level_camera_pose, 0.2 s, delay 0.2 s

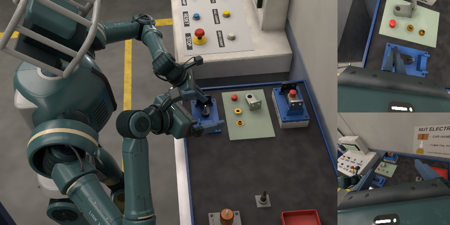R 34 819 715, 76 40 51, 55 1 -83, 110. L 46 1122 1033, 59 81 2, 5 -1 -100, 7. Base. Camera 1173, -5 75 65, 100 7 0
R509705429576540551555501417110 L512780508559581502505499400007 B500500500

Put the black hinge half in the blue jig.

L512781508558581502505499400019
